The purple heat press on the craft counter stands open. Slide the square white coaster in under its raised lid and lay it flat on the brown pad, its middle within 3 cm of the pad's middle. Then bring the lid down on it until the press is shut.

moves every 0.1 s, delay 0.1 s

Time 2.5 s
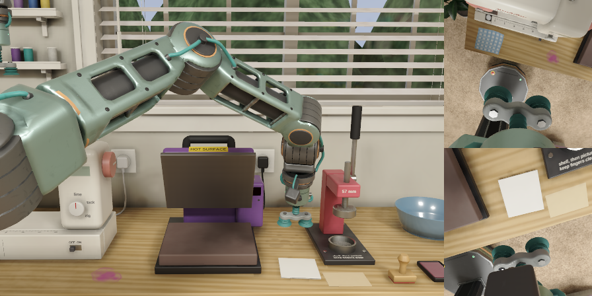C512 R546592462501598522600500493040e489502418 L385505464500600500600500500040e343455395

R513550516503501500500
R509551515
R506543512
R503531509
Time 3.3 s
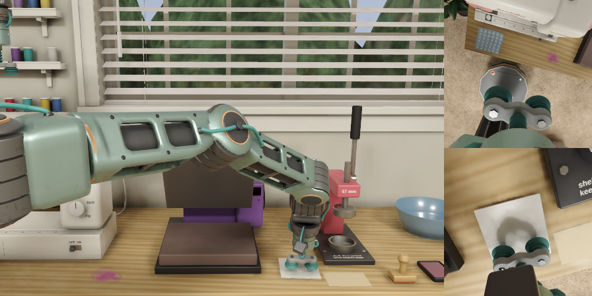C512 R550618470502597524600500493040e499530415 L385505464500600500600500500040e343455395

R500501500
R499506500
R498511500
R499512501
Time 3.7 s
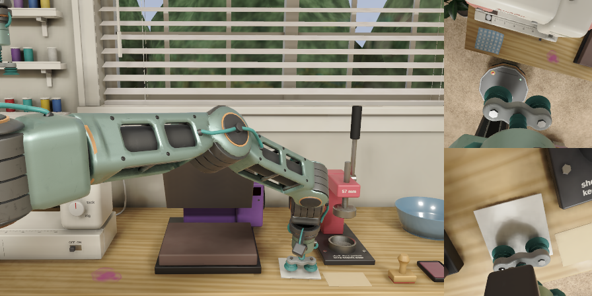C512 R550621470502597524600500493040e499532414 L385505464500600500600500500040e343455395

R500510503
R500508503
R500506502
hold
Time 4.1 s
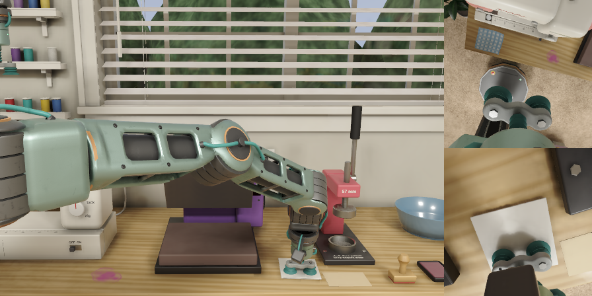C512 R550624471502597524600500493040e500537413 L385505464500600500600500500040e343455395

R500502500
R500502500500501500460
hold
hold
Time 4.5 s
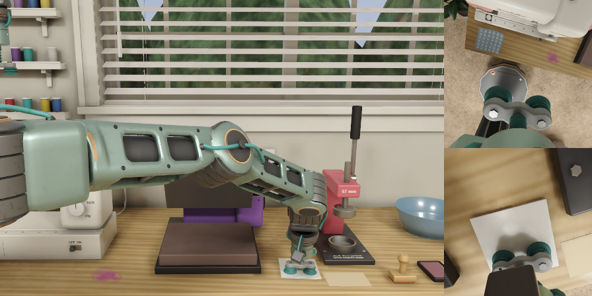C512 R550624471502597524600500492040e500537413 L385505464500600500600500500040e343455395

hold
hold
hold
R500500501
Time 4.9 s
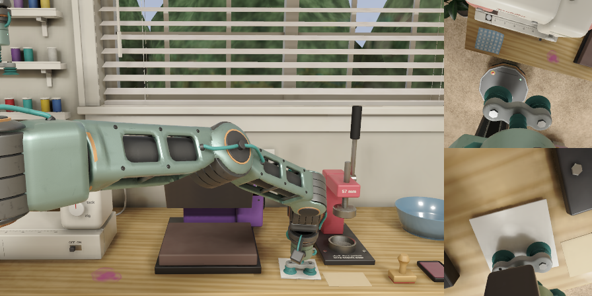C512 R550624471502597523600500492000e500537413 L384505464500600500600500500040e343455395

R500493501
R501482501
R500470501
R500463501
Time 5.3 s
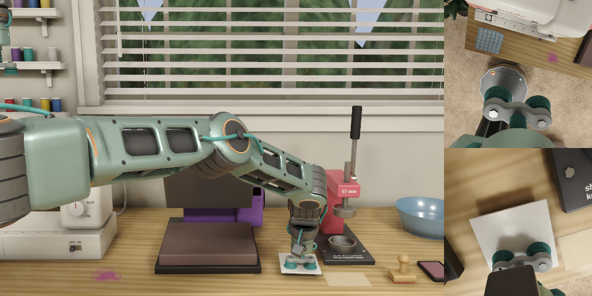C512 R550617471502597523600500492000e498529415 L385505464500600500600500500040e343455395

R500467500
R500477500501499500500
R501489501
R501497501
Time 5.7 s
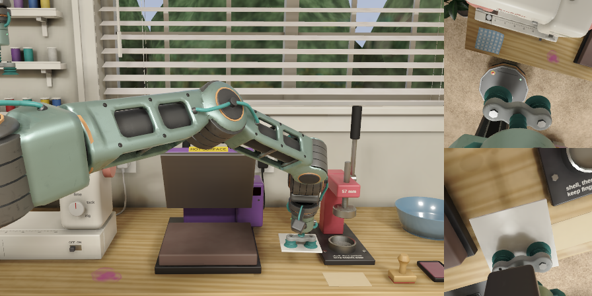C512 R550606471502597523600500493000e497520416 L384505464500600500600500500040e343455395

R501500501502500500500
hold
hold
R491501501502500500500
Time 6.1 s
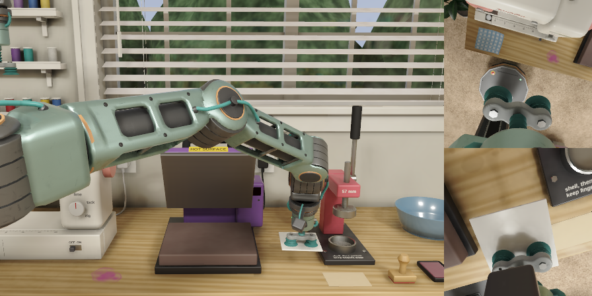C512 R550606471502597523600500493000e497520416 L385505464500600500600500500040e343455395

R480501502502499500500
R467499503e469483521
R457498503501498499500e460480524
R451499504501497499500
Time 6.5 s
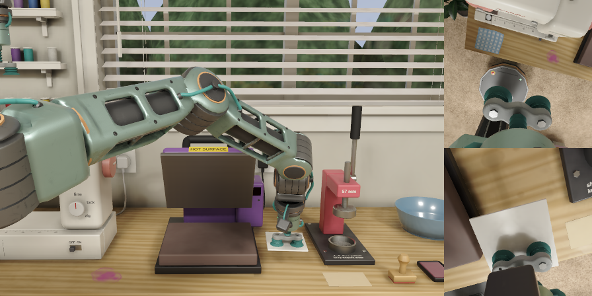C512 R536606472502597524600500494000e484512424 L385505464500600500600500500040e343455395

R449499504
R450500504501498500500
R450500505501497501500
R453500508
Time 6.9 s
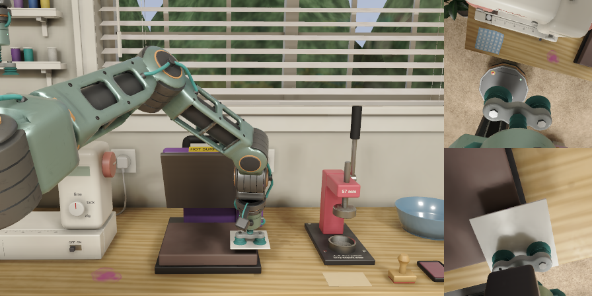C512 R514605475501597525600500498000e466504431 L385505464500600500600500500040e343455395

R457502511501498500500
R464504517
R471505522501499500500
R479507525
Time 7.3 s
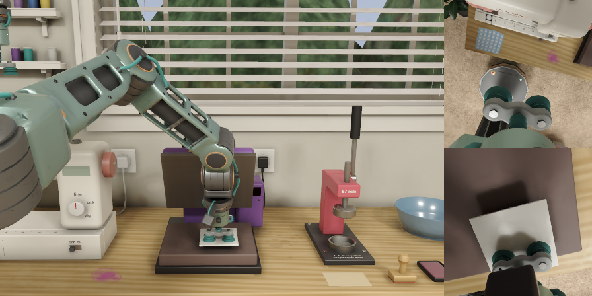C512 R497607482500597524600500500000e455504434 L384505464500600500600500500040e343455395

R487509524
R493511516
R497511508
R499506503
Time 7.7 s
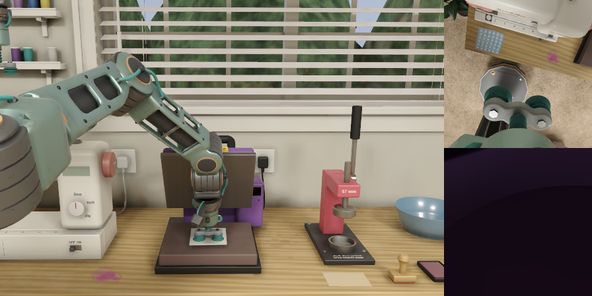C512 R493611490500597524600500500000e455509435 L385505464500600500600500500040e343455395

hold
R501503500
hold
R501503500501500500530
hold
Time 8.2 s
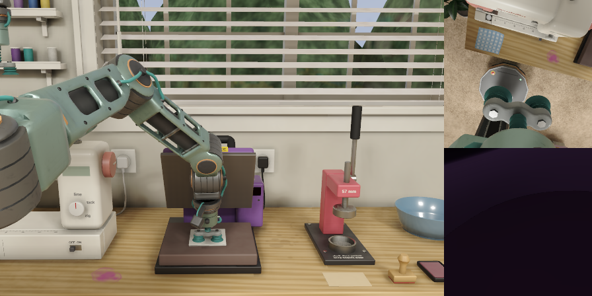C512 R493611490500597524600500500000e455510435 L384505464500600500600500500040e343455395

hold
hold
R501502500501500500500
hold
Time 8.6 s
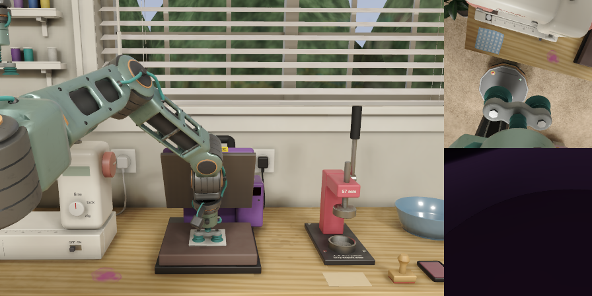C512 R493611490500597524600500500040e455510435 L385505464500600500600500500040e343455395

R501501499
R501496498
R501490495
R501480485499500500500
R500471476498500500500
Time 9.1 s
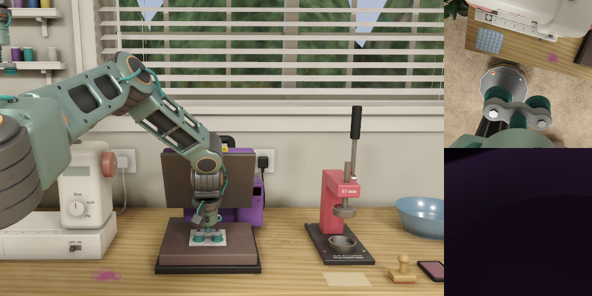C512 R494608488500597524600500500040e453504434 L385505464500600500600500500040e343455395

R500462473498500500500e486466492
R500455475497500500500
R500451483497500500500
R500449491497500500500
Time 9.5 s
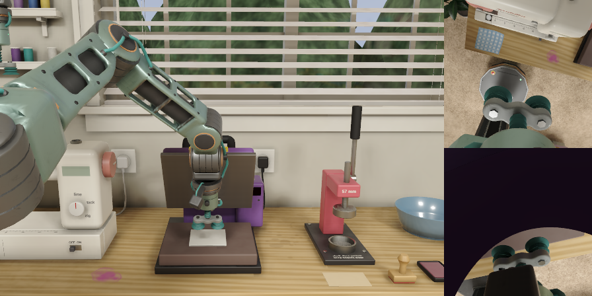C512 R493591477500598521600500500040e448489430 L385505464500600500600500500040e343455395

R500448495497500500500
R500448498497500500500
R499448502497500499500
R498448506498500498500
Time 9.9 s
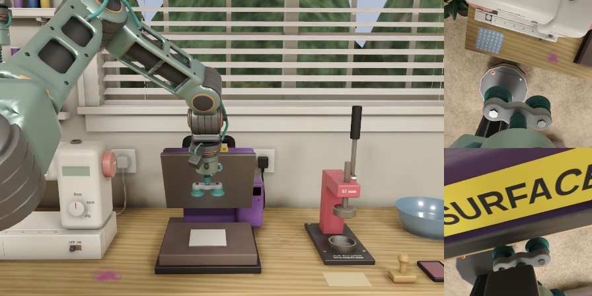C512 R493568475501599517600499500040e445475422 L385505464500600500600500500040e343455395

R497449512498500497500
R497452518498500496500
R495457527498501495500
R494464534498501494500
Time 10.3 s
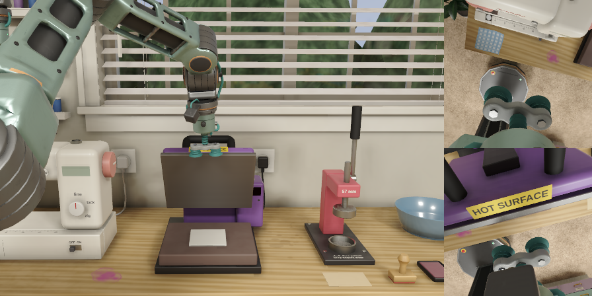C512 R492546481506599514600494500040e445469418 L385505464500600500600500500040e343455395

R494476542499500496500
R494487549500499498500
R495498550
R495506547
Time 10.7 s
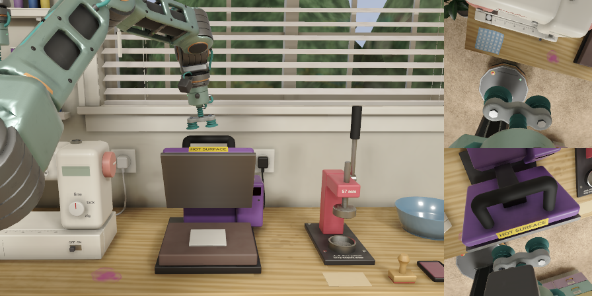C512 R490536501512599512599488501040e457480424 L384505464500600500600500500040e343455395

R495511535
R495512521501501500500
R496508509
hold
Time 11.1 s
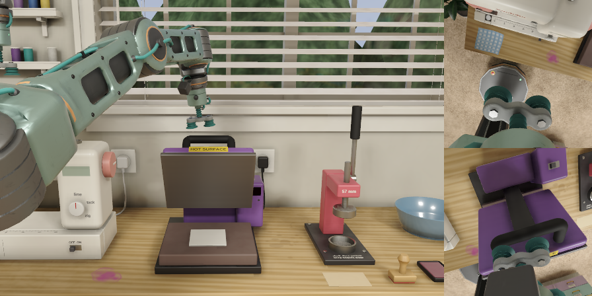C512 R488540514513599512599487500040e462495429 L385505465500600500600500500040e343455395

R500500500
hold
hold
hold
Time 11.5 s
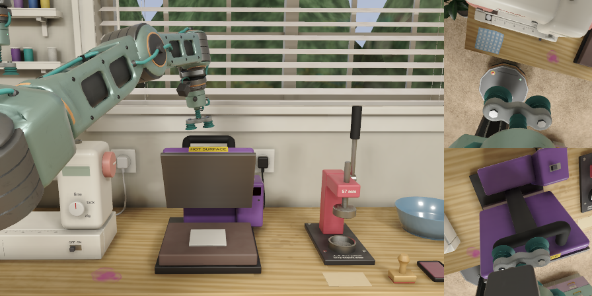C512 R488540514513598512599487500040e462495429 L385505464500600500600500500040e343455395

hold
hold
hold
R499500500
hold
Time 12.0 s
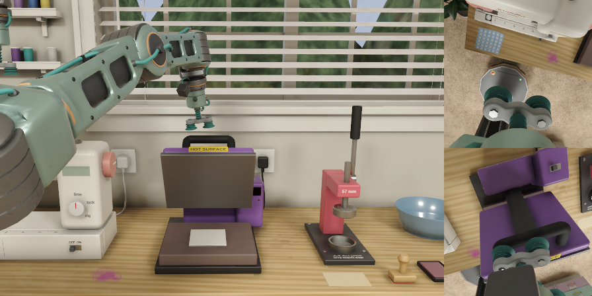C512 R488540514513598512599487500040e462495429 L385505464500600500600500500040e343455395

hold
hold
R502506500497500500500
R504513500495500501500
R505517501496500501500
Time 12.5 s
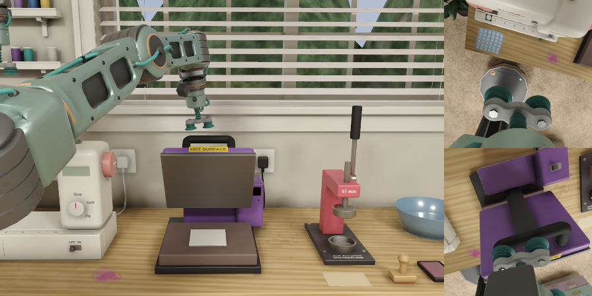C512 R488542514512599510599487501040e464501431 L384505464500600500600500500040e343455395

R505516501
R502515500
R501514497e501502501
R501512493498500500500
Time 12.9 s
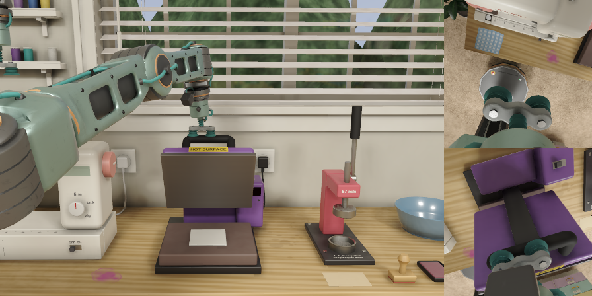C512 R490548514512599507599488501040e465504431 L385505464500600500600500500040e343455395

R501512490495501501500
R501513489494501502500
R501514488493500502500
R501514487493500503500
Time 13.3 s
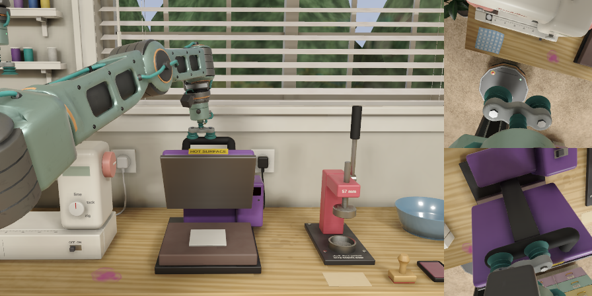C512 R490549510510599502600490500040e465501431 L384505464500600500600500500040e343455395

R501514489494500503500
R501512494
hold
hold
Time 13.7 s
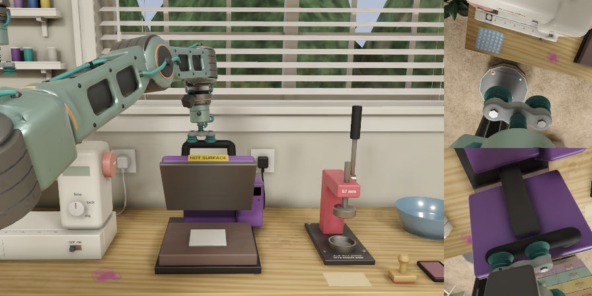C512 R490550506507600496600493501040e466500430 L384505464500600500600500500040e343455395

hold
R502513493495501502500
R502517484491501503500
R503521478489500504500
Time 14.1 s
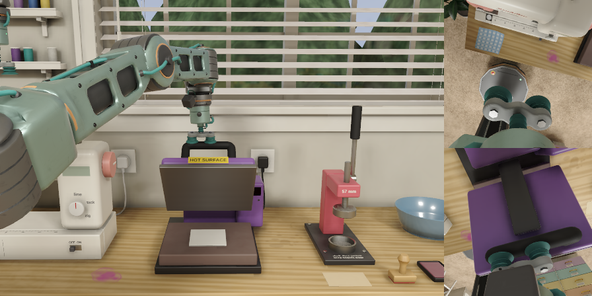C512 R490552502505599491600495501040e467499429 L384505464500600500600500500040e343455395

R503524475487500504500
R503528473487501503500
R504531473489501501500
R503533473493500500500
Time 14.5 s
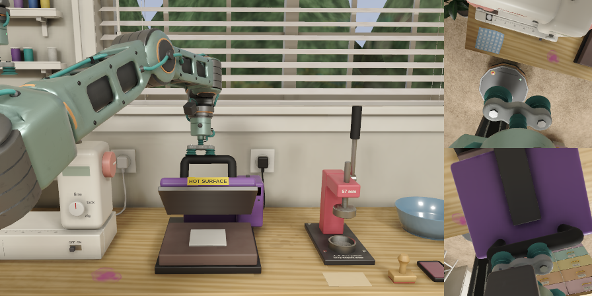C512 R490561491501597474600499500040e466497429 L384505464500600500600500500040e343455395

R502533474
R502533477
R502533480
R502531484
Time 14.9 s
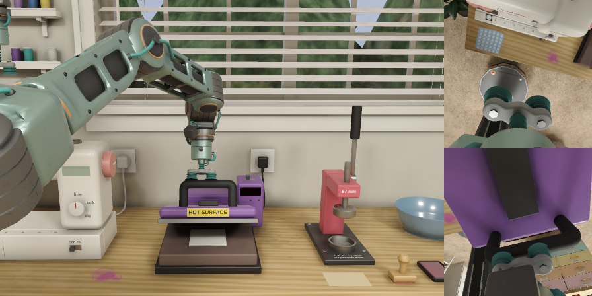C512 R490574481501596472600500501040e460494429 L384505464500600500600500500040e343455395

R501527487
R501522491
R501518494500500500500
R500512496
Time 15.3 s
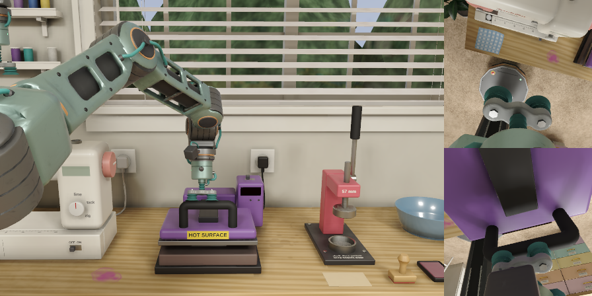C512 R490583477500596472600500501040e457496431 L385505464500600500600500500040e343455395

R500507498
R500505499
R500504499
R500504499
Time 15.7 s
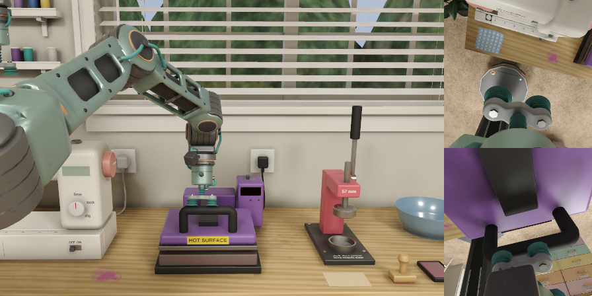C512 R490584476500596473600500501040e457497432 L385505464500600500600500500040e343455395

R500505499
R500506499
R500506498
R500505499
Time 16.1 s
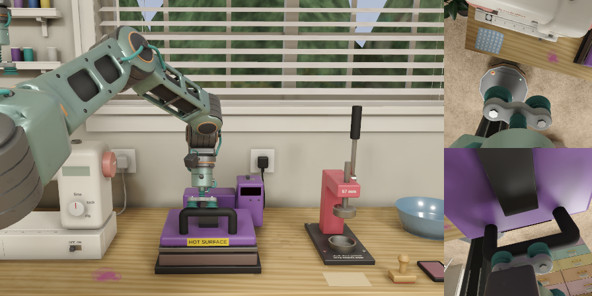C512 R490586476500596473600500501040e456497432 L385505464500600500600500500040e343455395

hold
hold
hold
R500493501
R500480501
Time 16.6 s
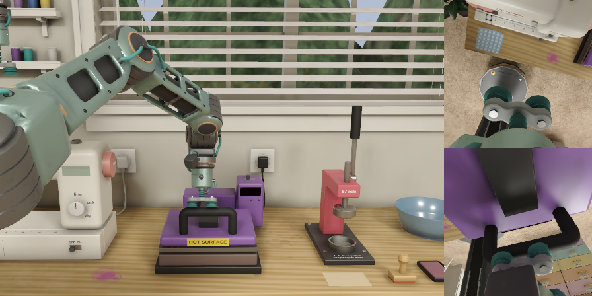C512 R490584476500596472600500501040e457497431 L385505464500600500600500500040e343455395

R500465495
R500455488e492469488
R499459485e491473489
R500472487
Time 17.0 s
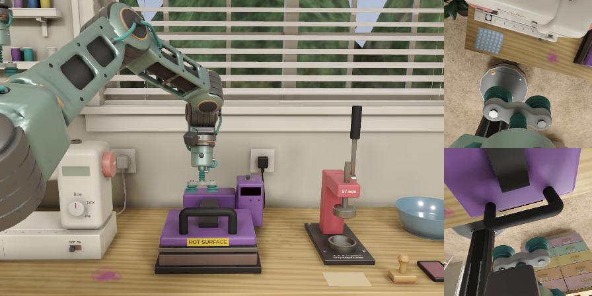C512 R490568472500596473600500501040e454485427 L385505464500600500600500500040e343455395

R500487494
R501497499
R501500500
hold
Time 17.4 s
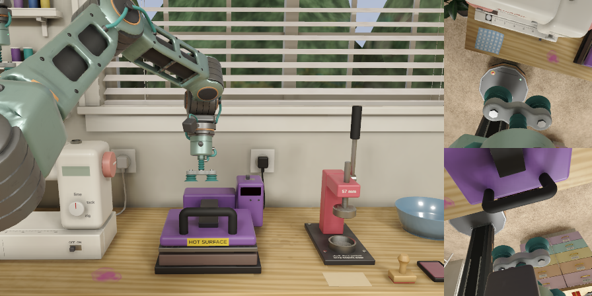C512 R490565470500596472600500501040e453482426 L385505464500600500600500500040e343455395

hold
hold
hold
hold
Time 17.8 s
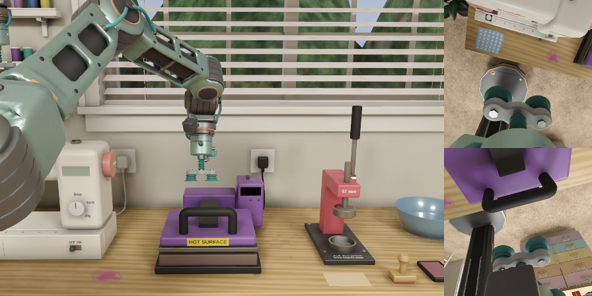C512 R490565470500596472600500501040e453482426 L385505464500600500600500500040e343455395

hold
hold
hold
hold
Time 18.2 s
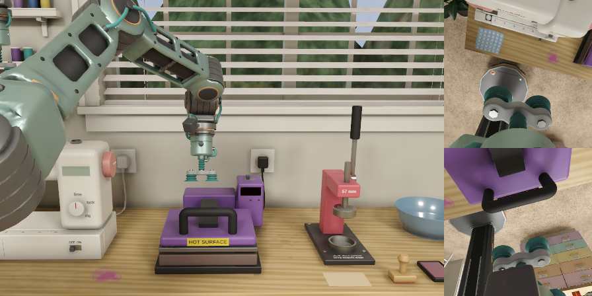C512 R490565470500596472600500500040e453482426 L385505464500600500600500500040e343455395

hold
hold
hold
hold
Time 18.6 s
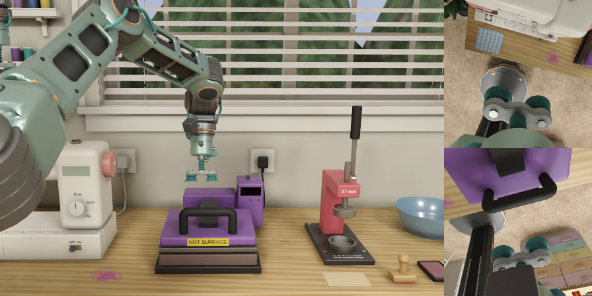C512 R490565470500596472600500500040e453482426 L385505464500600500600500500040e343455395

done
